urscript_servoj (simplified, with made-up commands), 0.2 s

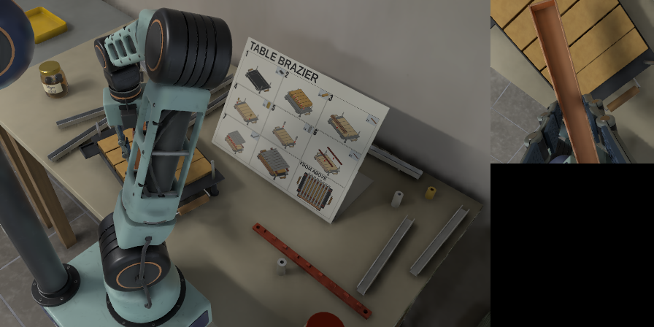R joints 28 21 92 127 -25 57 24, 230 269 190, -1 -1 -100, 82 -58 0, 34. Torso joints 416. Base. Camera -160 -428 963, 51 47 -72, 68 -73 1
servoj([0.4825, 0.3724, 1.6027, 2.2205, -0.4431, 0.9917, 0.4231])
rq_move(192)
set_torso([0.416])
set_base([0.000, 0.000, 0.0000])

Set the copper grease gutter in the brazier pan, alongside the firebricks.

servoj([0.3997, 0.4083, 1.5815, 2.2073, -0.4821, 0.9952, 0.3456])
rq_move(213)
